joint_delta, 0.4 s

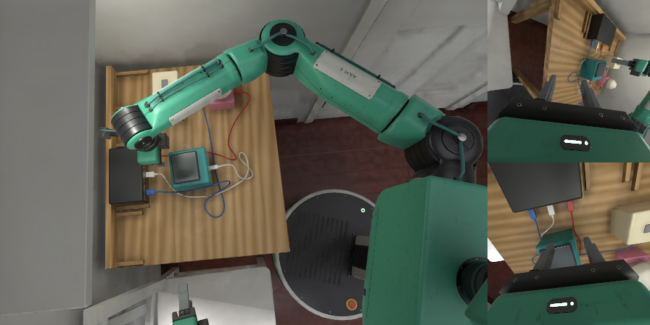R joints 87 28 -85 74 86 -92 30, 709 -167 146, 0 0 -100, 28 -96 0, 60. L joints 58 59 -53 124 81 -63 79, 542 175 193, 35 -57 -74, 23 -72 66, 50. Torso joints 560. Base. Camera 436 -3 977, 5 -21 -98, -98 -20 0

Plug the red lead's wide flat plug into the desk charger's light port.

R516579510706530473628500 L505499502500504496502500 T496 B500500500
